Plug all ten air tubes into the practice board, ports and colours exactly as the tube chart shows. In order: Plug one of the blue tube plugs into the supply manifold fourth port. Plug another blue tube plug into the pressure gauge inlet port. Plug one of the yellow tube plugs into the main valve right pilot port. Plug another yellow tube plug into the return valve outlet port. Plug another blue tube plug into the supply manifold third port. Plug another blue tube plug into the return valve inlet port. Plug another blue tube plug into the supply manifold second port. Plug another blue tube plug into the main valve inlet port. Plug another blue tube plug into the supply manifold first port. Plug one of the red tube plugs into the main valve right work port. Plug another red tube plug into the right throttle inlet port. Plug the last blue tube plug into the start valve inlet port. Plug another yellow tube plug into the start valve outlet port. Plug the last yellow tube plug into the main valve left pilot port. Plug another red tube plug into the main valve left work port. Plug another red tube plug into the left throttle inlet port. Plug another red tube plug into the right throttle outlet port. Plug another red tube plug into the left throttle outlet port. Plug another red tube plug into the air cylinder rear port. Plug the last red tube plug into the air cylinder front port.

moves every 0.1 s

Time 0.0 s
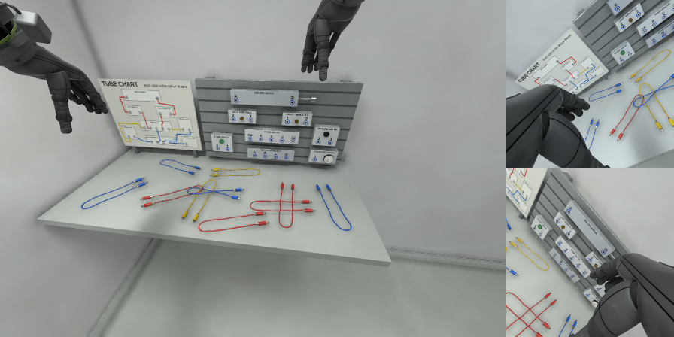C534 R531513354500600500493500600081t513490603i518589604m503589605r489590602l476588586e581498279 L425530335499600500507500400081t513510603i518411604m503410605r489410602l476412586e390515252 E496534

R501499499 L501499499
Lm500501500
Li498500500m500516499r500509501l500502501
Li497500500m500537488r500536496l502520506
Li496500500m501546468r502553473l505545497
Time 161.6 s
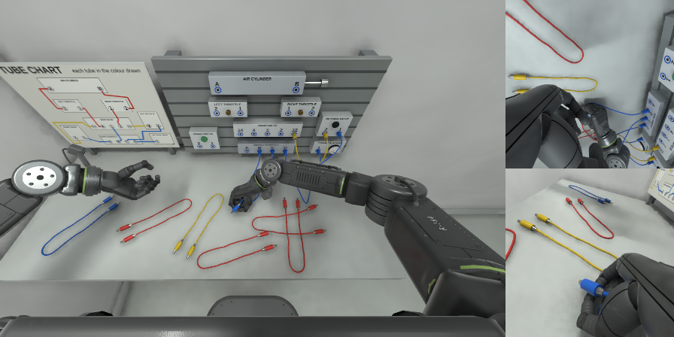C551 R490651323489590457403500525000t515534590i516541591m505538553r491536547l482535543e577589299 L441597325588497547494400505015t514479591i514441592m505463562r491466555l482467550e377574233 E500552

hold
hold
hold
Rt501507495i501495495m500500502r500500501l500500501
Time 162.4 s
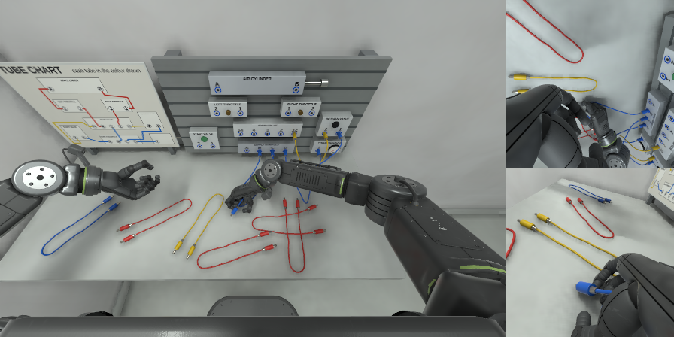C551 R490651324489590457403501525018t514519591i515561592m505537560r491534553l482533548e576589299 L441597325588497547494400505015t514479591i514441592m505463562r491466555l482467550e377574233 E500552

Rm500499503
Rr500500502l500500501
Rr500500501
hold
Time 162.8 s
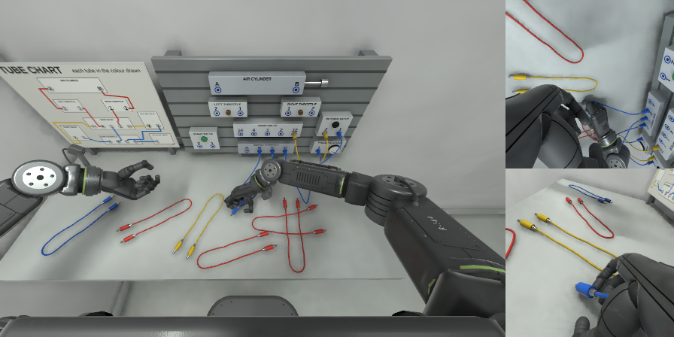C551 R490651324489590457403501525022t513515590i513564591m505536562r491534555l482533550e576589299 L441597325588497547494400505015t514479591i514441592m505463562r491466555l482467550e377574233 E500552

hold
R500498499
R500496499
hold
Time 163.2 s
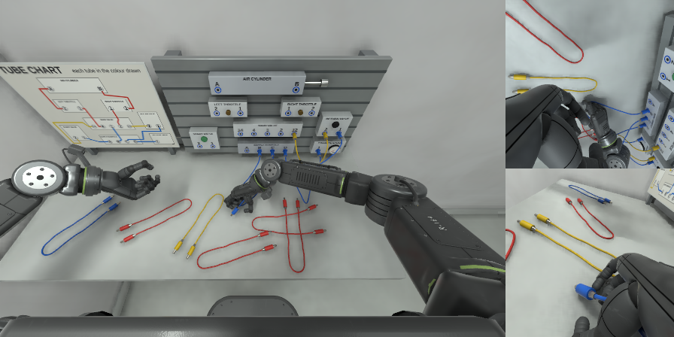C551 R490650323489590457403501525022t513515590i513564591m505536562r491534555l482533550e577589299 L441597325588497547494400505015t514479591i514441592m505463562r491466555l482467550e377574233 E500552

R501497499
hold
hold
hold
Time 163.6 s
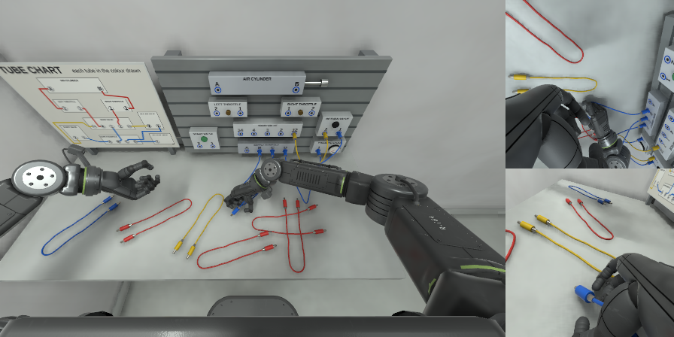C551 R490650323489590457403501525022t513515590i513564591m505536562r491534555l482533550e577588300 L441597325588497547494400505015t514479591i514441592m505463562r491466555l482467550e377574233 E500552

hold
R501499499504506497500t500502500i500497500
R500499499508513495500t501504500i501495500
R500498498511519493500
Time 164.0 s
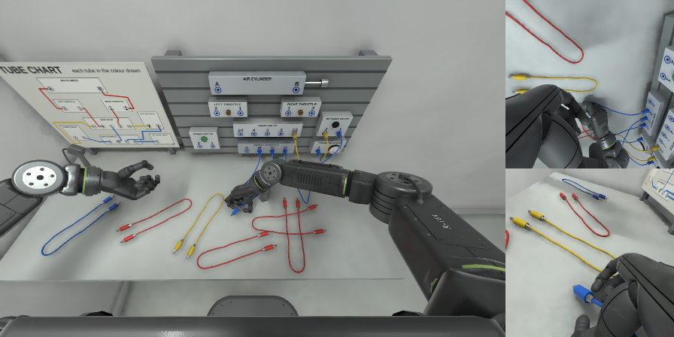C551 R490650324490592463406503533018t514518590i514560591m505536562r491534555l482533550e578587300 L441597325588497547494400505015t514479591i514441592m505463562r491466555l482467550e377574233 E500552

R499498497511521493500t500504500i500497500
R499498496511521493500
R498498496511521493500t500500499i500498500
R498497497512521492500t500504499i501493498m500500498r500500498l500500499
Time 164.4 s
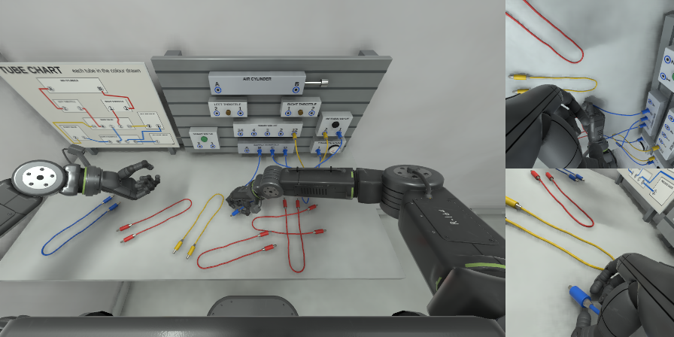C551 R490650323491597476416505554014t514520590i514557591m505536562r491534555l482533550e582583301 L441597325588497547494400505015t514479591i514441592m505463562r491466555l482467550e377574233 E500552

R498497498512521492500t501500500i500499500m500500501r500500501l500500501
R498497499513522492500t501504499i501495498m500500499r500500499l501500500
R498497499513522492500t500499501i499503501m500500501r500500501l500500501
R498497498513522492500
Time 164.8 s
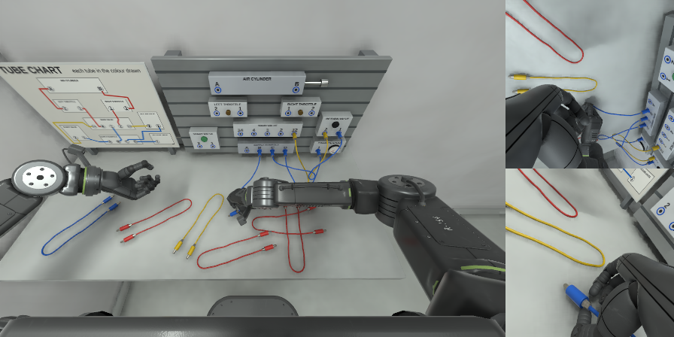C551 R489650323496600491432504573011t514522590i515555591m505536562r492534555l482533550e580588299 L441597325588497547494400505015t514479591i514441592m505463562r491466555l482467550e377574233 E500552

R498497499512521493500
R499498499509515495500
R500499499505509497500i500501500
hold
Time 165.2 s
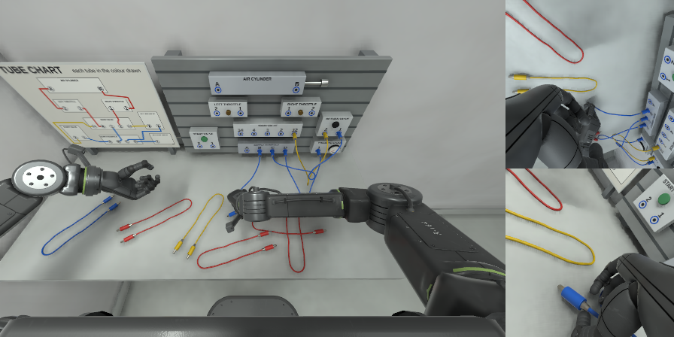C551 R489649324501600501445500583013t514521591i514558591m505536562r492534555l482533550e577593297 L441597325588497547494400505015t514479591i514441592m505463562r491466555l482467550e377574233 E500552

hold
hold
hold
Rt499494500i499505500
Rt499491501i499508500
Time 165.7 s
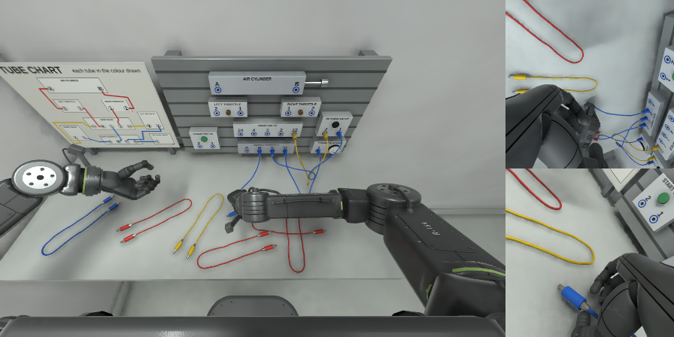C551 R489649324501600501445500584015t514520591i514559591m505536562r492534555l482533550e576593297 L441597325588497547494400505015t514479591i514441592m505463562r491466555l482467550e377574233 E500552

Rt499493500
hold
hold
hold
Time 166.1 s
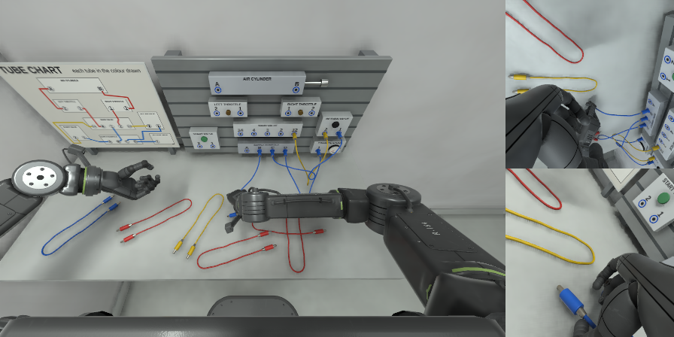C551 R489649324501600501445500584026t513513591i513566591m505536562r492534555l482533550e576593297 L441597325588497547494400505015t514479591i514441592m505463562r491466555l482467550e377574233 E500552

hold
R500499497
R500499496
R499499494
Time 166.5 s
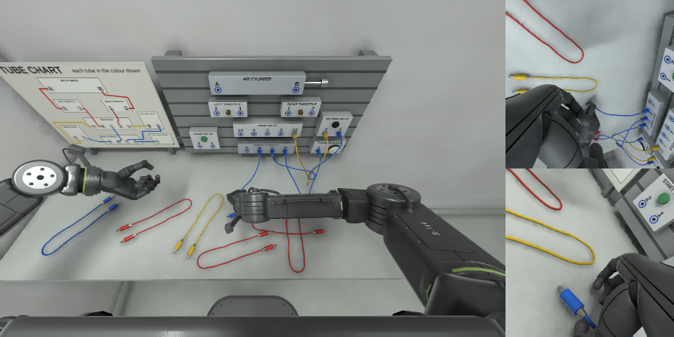C551 R489649323501600501445500584026t513513591i513566591m505536562r492534555l482533550e576593297 L441597325588497547494400505015t514479591i514441592m505463562r491466555l482467550e377574233 E500552

R500499495
R500499496
hold
hold
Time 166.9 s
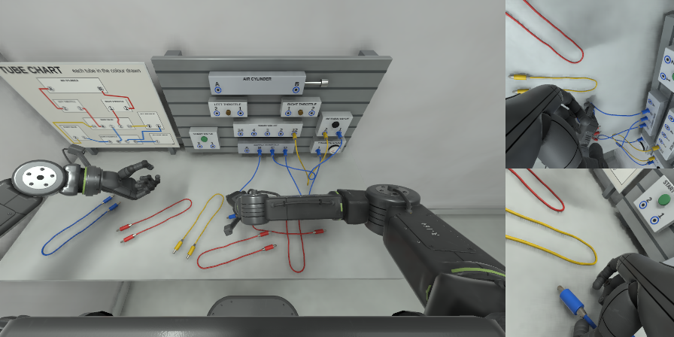C551 R488649322501600501445500584026t513513591i513566591m505536562r492534555l482533550e576593297 L441597325588497547494400505015t514479591i514441592m505463562r491466555l482467550e377574233 E500552

hold
hold
R499500497500506501500t501504500i501496500
R497501495499512502500t501505500i501495500
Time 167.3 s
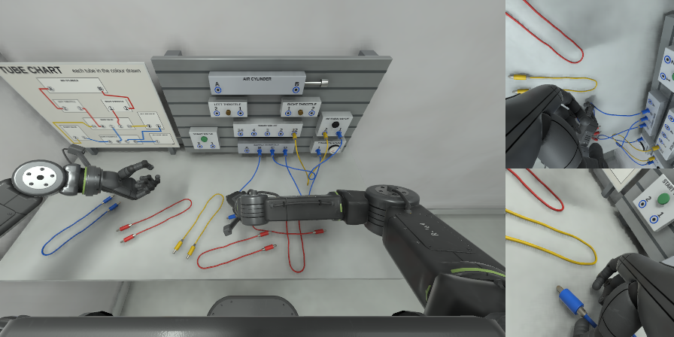C551 R488649322501600501447500585023t513515591i514564591m505536562r492534555l482533550e576594296 L441597325588497547494400505015t514479591i514441592m505463562r491466555l482467550e377574233 E500552

R495501494498517504500i501495500
R495502494498518504500i500496500e488512494
R497501495499514503500
R499500497t500501500
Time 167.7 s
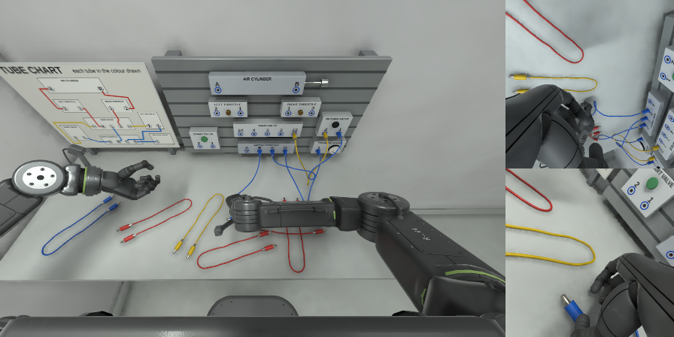C551 R487650320497600499463500593017t514518591i514559591m505536562r492534555l482533550e573598294 L441597325588497547494400505015t514479591i514441592m505463562r491466555l482467550e377574233 E500552

Rt500499500i500499500
Rt500505498i501494498m500500499r500500499l501500499
Rt500500499i500499500m499500500r500501500l501500500
Rt500501500i500502501r500501500
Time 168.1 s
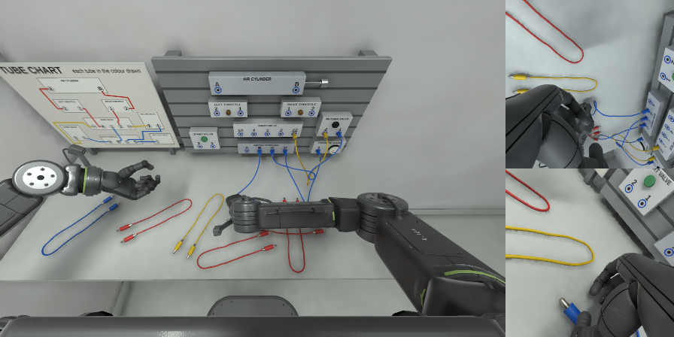C551 R486650320497600499465500594014t514520590i514556591m505536562r492534555l482533550e572598294 L441597325588497547494400505015t514479591i514441592m505463562r491466555l482467550e377574233 E500552

Rm500500501r500500501
hold
hold
hold
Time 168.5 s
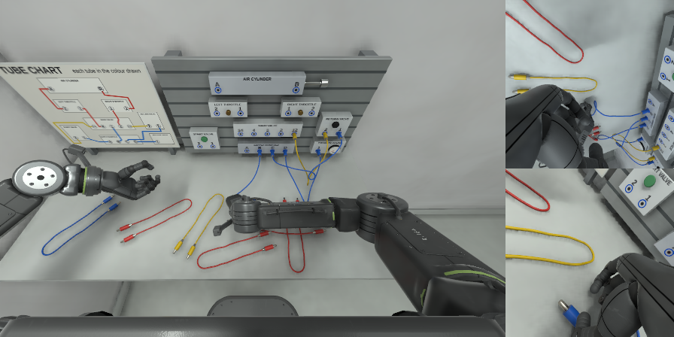C551 R486650320497600499465500594015t514520590i514559592m505536563r492534556l482533550e572598294 L441597325588497547494400505015t514479591i514441592m505463562r491466555l482467550e377574233 E500552

hold
hold
hold
hold
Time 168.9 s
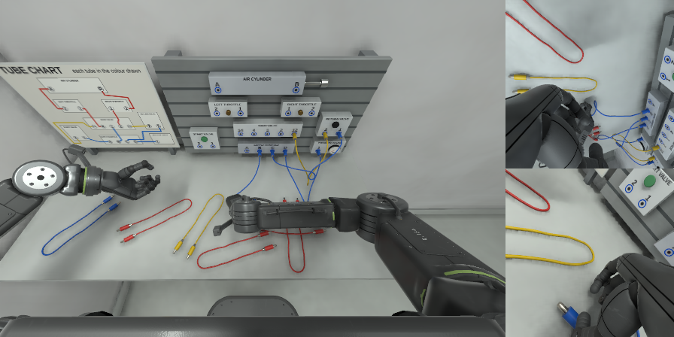C551 R486650320497600499465500594015t514520590i514559592m505536563r492534556l482533550e572598294 L441597325588497547494400505015t514479591i514441592m505463562r491466555l482467550e377574233 E500552

hold
hold
hold
hold
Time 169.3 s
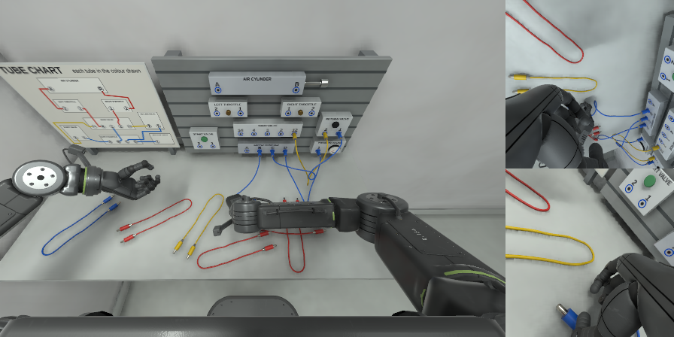C551 R486650320497600499465500594015t514520590i514559592m505536563r492534556l482533550e572598294 L441597325588497547494400505015t514479591i514441592m505463562r491466555l482467550e377574233 E500552

hold
hold
hold
hold
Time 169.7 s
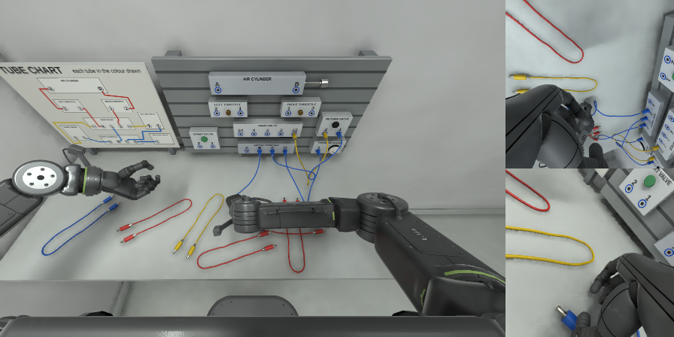C551 R486650320497600499465500594015t514520590i514559592m505536563r492534556l482533550e572598294 L441597325588497547494400505015t514479591i514441592m505463562r491466555l482467550e377574233 E500552

hold
hold
hold
hold
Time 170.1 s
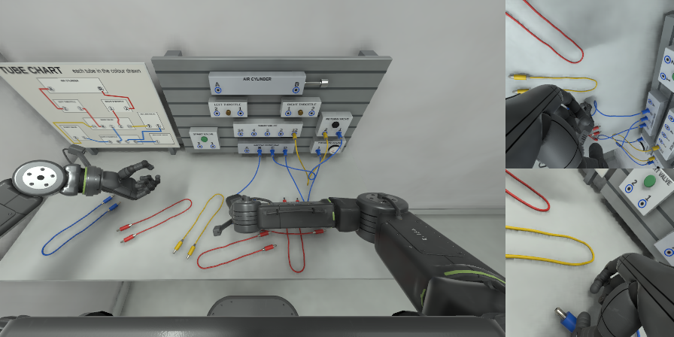C551 R486650320497600499465500594015t514520590i514559592m505536563r492534556l482533550e572598294 L441597325588497547494400505015t514479591i514441592m505463562r491466555l482467550e377574233 E500552

hold
R504491498499502503500
R507482497499505506500
R511480497498509511500
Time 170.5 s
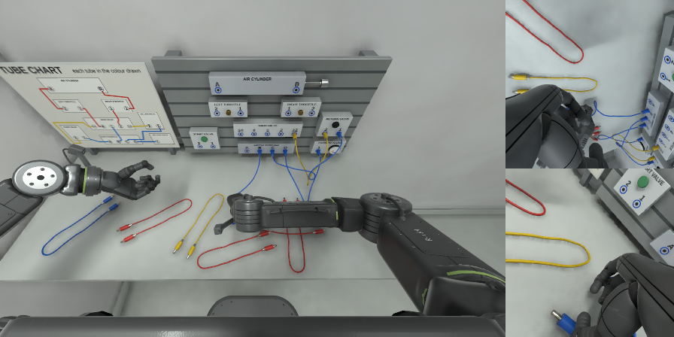C551 R488647320493600498468500595015t514520590i514559592m505536563r492534556l482533550e574598294 L441597325588497547494400505015t514479591i514441592m505463562r491466555l482467550e377574233 E500552

R514483496497513515500
R516488496496515518500
R518490495496516519500
R521493494496516519500e532506477
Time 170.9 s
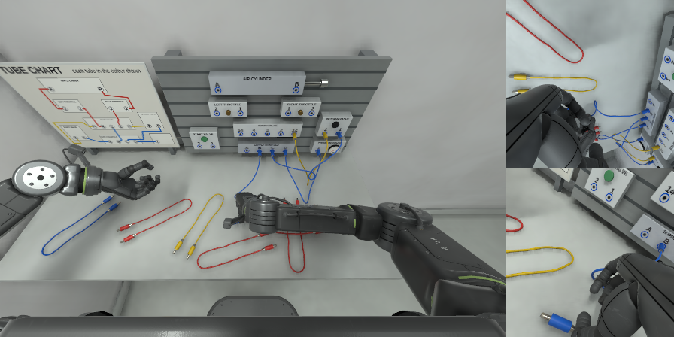C551 R492642318474596496483499599015t514520590i514559592m505536563r492534556l482533550e582600289 L441597325588497547494400505015t514479591i514441592m505463562r491466555l482467550e377574233 E500552

R522495493497515519500e532505476
R518497495498511514500
hold
hold
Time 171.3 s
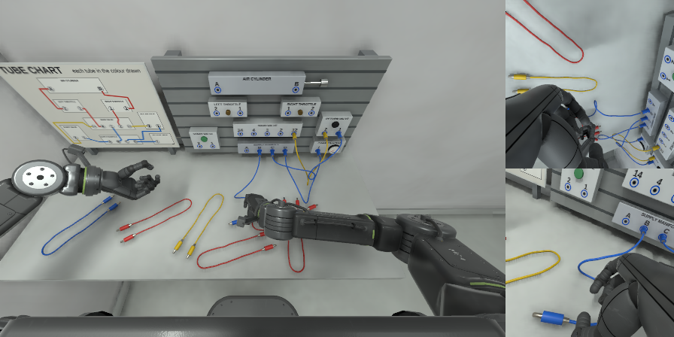C551 R496641317460592498495500600015t514520590i514559592m505536563r492534556l482533550e590601283 L441597325588497547494400505015t514479591i514441592m505463562r491466555l482467550e377574233 E500552

R501499499
hold
hold
R495504496499494502500t500502500i500499499
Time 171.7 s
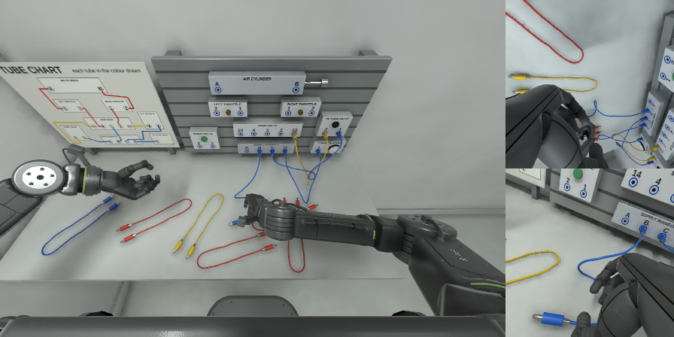C551 R496641317459591498495500600015t514520590i514559592m505536563r492534556l482533550e591601282 L441597325588497547494400505015t514479591i514441592m505463562r491466555l482467550e377574233 E500552

R489508494499487505500t500505499i500495498m500500499r500500499l500500499
R485512493498481507500t500502500i500498500m500501500l500499500
R486514494499479507500t500502499i500498499m500500499
R489517495499482507500t501507497i501493497m500500498r500500498l500500498
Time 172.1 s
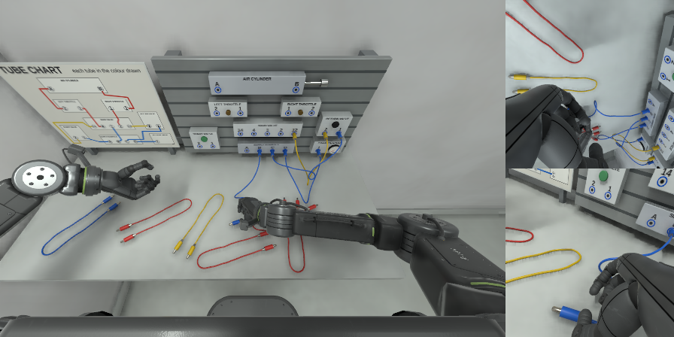C551 R491645315455589488476501597010t514524590i515556591m505537562r492534555l482532550e591600283 L441597325588497547494400505015t514479591i514441592m505463562r491466555l482467550e377574233 E500552

R492520495499486505500t500499500i500499500m500500501r500500501l500501500
R495520496t501503499i501495499m500500499r500500499l500501499
R497518497500496502500t500497502i499503502m500500501r500500501l500500501
R499512498m500500501
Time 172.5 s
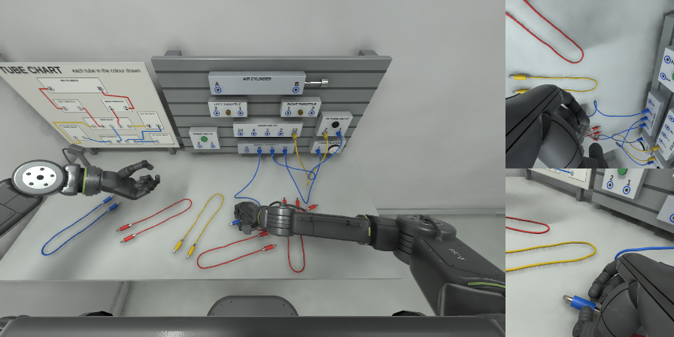C551 R489651314453587483467501594007t514525590i515553591m505536561r492534555l482533549e591601283 L441597325588497547494400505015t514479591i514441592m505463562r491466555l482467550e377574233 E500552

hold
hold
hold
hold
Rt500505500i500495500
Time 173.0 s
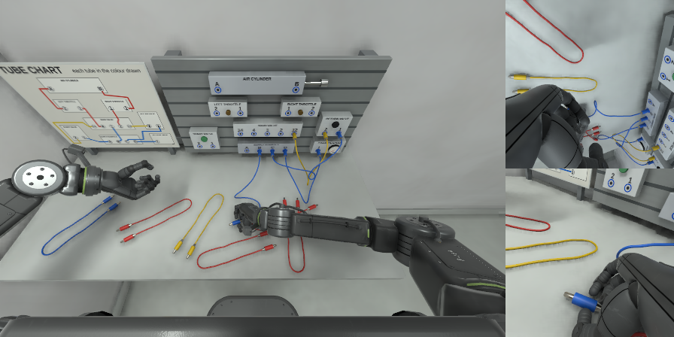C551 R489652314453587483467500594010t514524590i514555591m505536563r492534555l482533550e590601282 L441597325588497547494400505015t514479591i514441592m505463562r491466555l482467550e377574233 E500552

hold
Ri500495500
Ri500495500
Rt500499499i500497499
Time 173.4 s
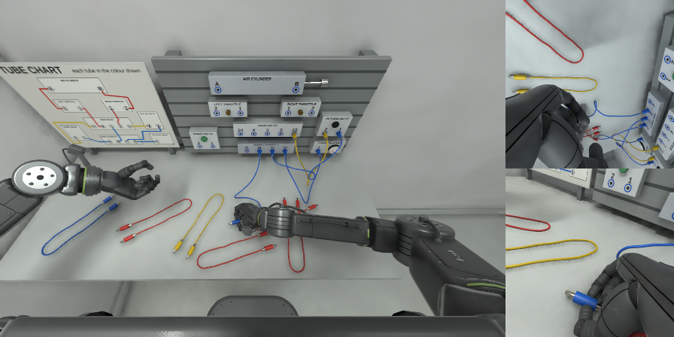C551 R489652314453587483467500594003t514528591i515550592m505536562r492534555l482533550e590601282 L441597325588497547494400505015t514479591i514441592m505463562r491466555l482467550e377574233 E500552

Rt501506496i502492495m500500498r500500498l500500499
Rt502512493i503488492m500500497l501500498
Rt502515493i503486492r500500497
Rm500500497l501500498
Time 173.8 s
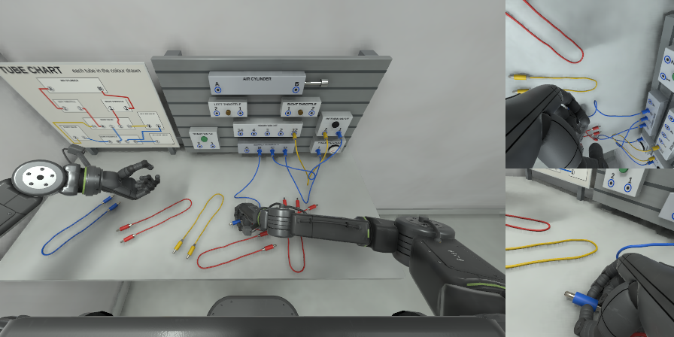C551 R489652314453587483467500594002t515528589i515548591m505537560r492534553l482533548e590602282 L441597325588497547494400505015t514479591i514441592m505463562r491466555l482467550e377574233 E500552

Rr500500498l500500498
R500497499m500500497r500500498l500500498
R500493499r500500498l500500498
R500487499e502492506
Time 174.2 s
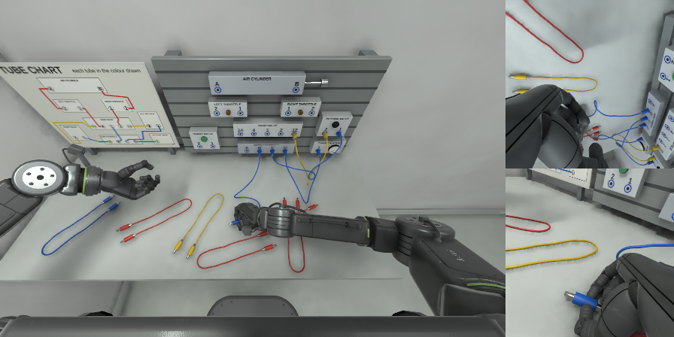C551 R489652314453587483467500594001t514528590i515548591m505537557r492533551l482533546e590601282 L441597325588497547494400505015t514479591i514441592m505463562r491466555l482467550e377574233 E500552

R501481499t502514492m500500498r500500498l500501498
R501482499
R501487500
Rm500501498r500501499l500501499
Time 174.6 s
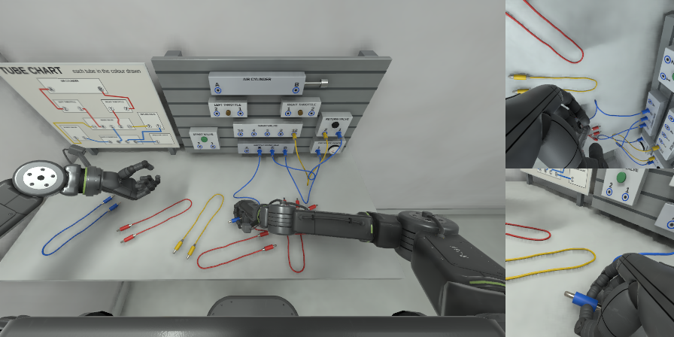C551 R489647314453587483467500594001t514528590i515548591m505537555r492533549l482534544e591599284 L441597325588497547494400505015t514479591i514441592m505463562r491466555l482467550e377574233 E500552

hold
hold
R501499499
R501498499499501501500r500501499
R502492500494507506500
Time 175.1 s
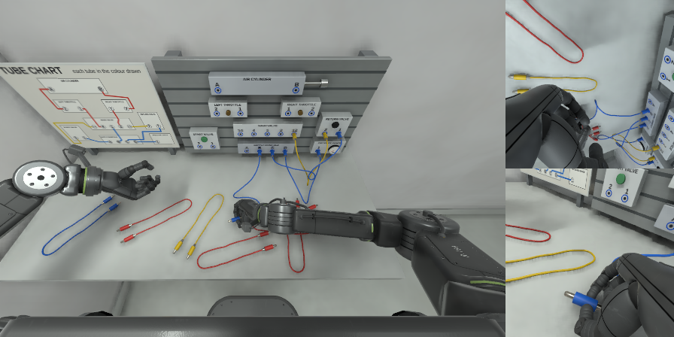C551 R489646314453587483467501594002t514528590i515548591m505538553r492534548l482535543e591599284 L441597325588497547494400505015t514479591i514441592m505463562r491466555l482467550e377574233 E500552

R503485501489513512500
R505480503485518516500
R506478505483520519500r499501499
R508479507481521519500
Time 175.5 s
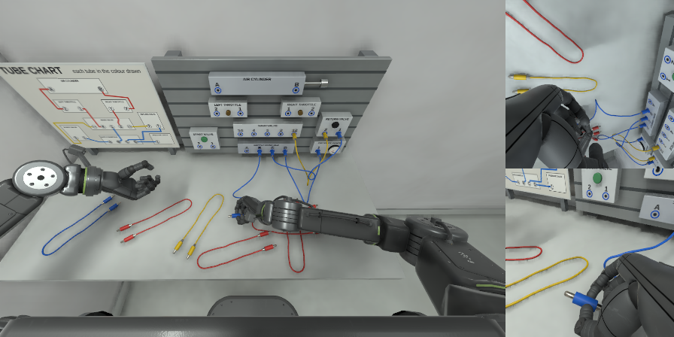C551 R490641315438576480482511598002t514529590i515548591m505538553r492535547l482535543e594600280 L441597325588497547494400505015t514479591i514441592m505463562r491466555l482467550e377574233 E500552

R509480509481520520500
R511481511480520520500
R513482513480520520500
R514482515480520520500e511499490
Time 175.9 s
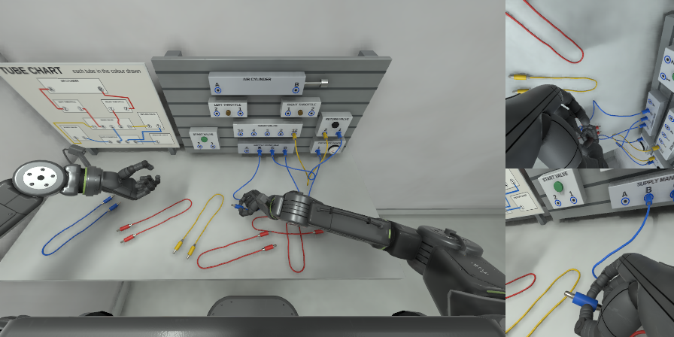C551 R492634318419556482500531595002t514529590i515548591m505538553r491536547l482535543e598602275 L441597325588497547494400505015t514479591i514441592m505463562r491466555l482467550e377574233 E500552

R514483517480519519500e510498492
R515485519480518519500
R515486521479518519500
R516487523479518520500
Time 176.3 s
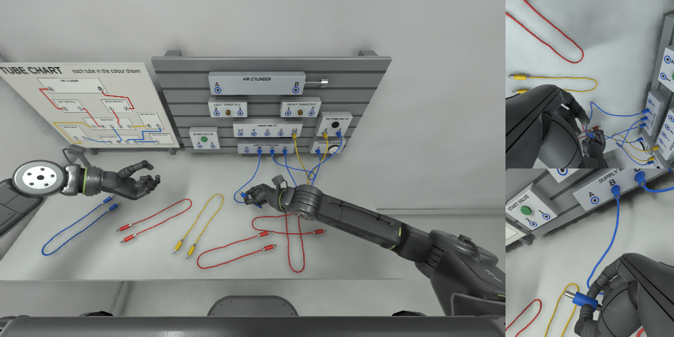C551 R496628325406534490510553584002t514529590i515548591m505538553r491536547l482535543e601601273 L441597325588497547494400505015t514479591i514441592m505463562r491466555l482467550e377574233 E500552

R516487524479518520500
R516488525478518520500
R516489526478517519500
R516489527477516519500
